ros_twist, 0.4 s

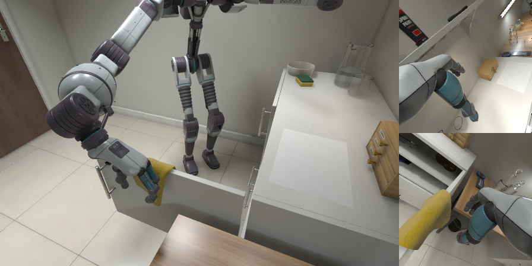R 861 -531 859, 1 0 -100, 71 70 1, 71, tips 21 12 153, 30 104 155, 6 103 154. L 668 263 1325, 17 2 -99, -98 -14 -17, 119, tips 22 14 152, 30 -130 154, 6 -130 154. Camera 1300 -513 1333, -76 30 -58, 38 93 -2

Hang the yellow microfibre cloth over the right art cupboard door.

right_twist: {linear: {x: -0.082, y: -0.081, z: 0.153}, angular: {x: 0.00, y: 0.00, z: 0.00}}
right_gripper: {position: 0.071}
right_thumb: {thumb_x: 0.000, thumb_y: 0.000, thumb_z: 0.000}
right_index: {index_x: 0.000, index_y: 0.000, index_z: 0.000}
right_middle: {middle_x: 0.000, middle_y: 0.000, middle_z: 0.000}
left_twist: {linear: {x: 0.000, y: 0.000, z: 0.000}, angular: {x: 0.00, y: 0.00, z: 0.00}}
left_gripper: {position: 0.119}
left_thumb: {thumb_x: 0.000, thumb_y: 0.000, thumb_z: 0.000}
left_index: {index_x: 0.000, index_y: 0.000, index_z: 0.000}
left_middle: {middle_x: 0.000, middle_y: 0.000, middle_z: 0.000}
